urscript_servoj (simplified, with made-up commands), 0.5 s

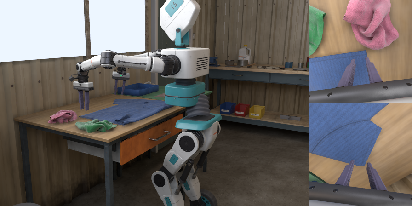R joints 95 6 -113 38 -79 71 -103, 687 -146 863, 22 -6 -97, 71 69 12, 43. L joints 101 42 -115 66 -75 77 -69, 573 347 857, 0 0 -100, 100 1 0, 33. Torso joints 315. Base. Camera -779 1701 1303, 51 -83 -22, -85 -52 0
right: servoj([1.6556, 0.1074, -1.9782, 0.6562, -1.3702, 1.2375, -1.7915])
right: rq_move(170)
left: servoj([1.7560, 0.7264, -2.0047, 1.1469, -1.3093, 1.3482, -1.2047])
left: rq_move(189)
set_torso([0.315])
set_base([0.000, 0.000, 0.0000])

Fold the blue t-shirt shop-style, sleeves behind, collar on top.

right: servoj([1.6695, 0.1785, -1.9892, 0.8130, -1.4477, 1.1289, -2.0528])
right: rq_move(176)
left: servoj([1.7452, 0.7210, -2.0041, 1.1360, -1.3106, 1.3406, -1.2099])
